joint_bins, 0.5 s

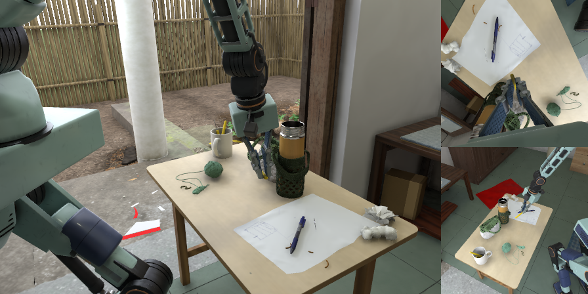R joints -15 45 26 114 -45 14 143, 411 329 133, 11 24 -96, -91 -36 -19, 8. Torso joints 189. Camera 521 -394 489, -27 89 -38, 96 27 -4

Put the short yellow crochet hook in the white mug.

44 109 107 123 98 165 164 11 129
